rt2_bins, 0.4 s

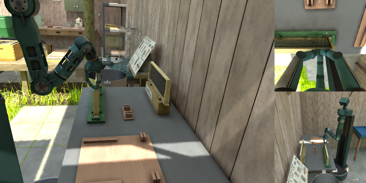R 349 -80 172, 5 0 -100, -90 -43 -4, 0, tips 0 -8 152, 6 4 153, -7 4 152. Base. Camera -162 -922 554, 65 66 -38, 73 -68 5

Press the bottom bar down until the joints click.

0 128 128 116 128 128 128 255 128 132 125 124 125 125 133 125 125 128 128 128
